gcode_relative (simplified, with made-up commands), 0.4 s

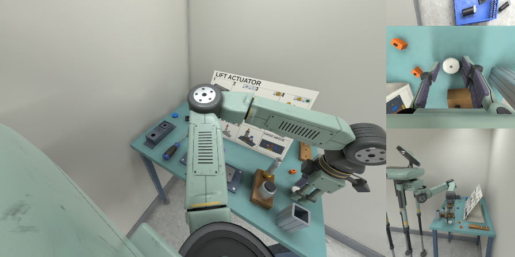R 576 -169 29, 0 0 -100, -100 0 0, 49. Base. Camera 226 45 486, 62 39 -68, 54 -84 0

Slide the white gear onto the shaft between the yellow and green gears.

G91 G1 X0.0 Y-0.1 Z0.8 A0.0 B0.0 C0.0 S8.7
